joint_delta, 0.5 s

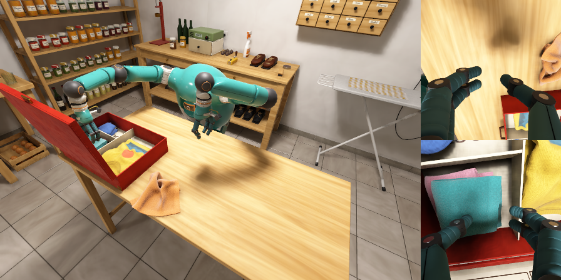R joints 133 46 -92 40 109 -91 -64, 705 -195 100, 7 6 -100, 5 100 6, 56, tips 0 -37 145, 12 36 146, -12 36 146. L joints 138 87 -78 100 -66 107 36, 482 296 191, -1 -1 -100, 98 -17 -1, 28, tips 0 23 145, 12 -22 147, -12 -22 147. Torso joints 325. Base. Camera 1071 651 714, -69 -37 -63, -51 86 5

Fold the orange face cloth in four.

R519484495480484475498500t500500500i500500500m500500500 L500500500500500500500501t500501501i500500500m500500500 B500500500
